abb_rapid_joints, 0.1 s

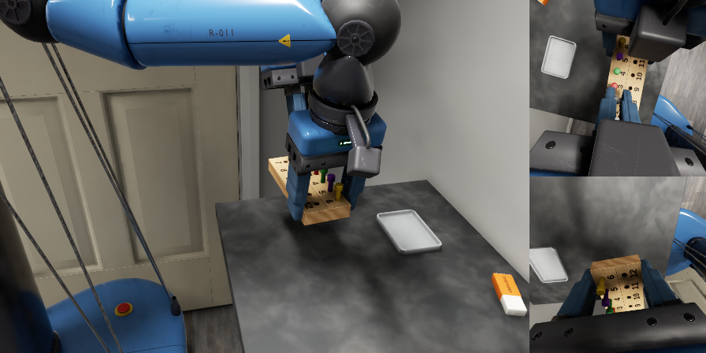R joints 24 8 87 9 -100 -120, 445 -345 107, -2 17 -98, -99 -11 0, 60. L joints -47 29 60 16 -69 -40, 449 -264 150, 5 -42 -91, -99 -11 0, 10. Torso joints 830. Camera 282 -778 418, 18 84 -52, 98 -20 0
T_ROB_R: MoveAbsJ [24.5,7.8,86.6,8.7,-99.6,-119.5], vmax, fine, tool0;
T_ROB_R: g_MoveTo 59.5;
T_ROB_L: MoveAbsJ [-47.1,29.3,59.7,15.7,-69.1,-39.6], vmax, fine, tool0;
T_ROB_L: g_MoveTo 9.6;
Set_torso [830.2];

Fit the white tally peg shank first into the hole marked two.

T_ROB_R: MoveAbsJ [24.5,7.9,86.6,8.7,-99.7,-119.5], vmax, fine, tool0;
T_ROB_R: g_MoveTo 49.6;
T_ROB_L: MoveAbsJ [-46.4,29.3,59.2,15.9,-68.9,-40.4], vmax, fine, tool0;
T_ROB_L: g_MoveTo 8.8;
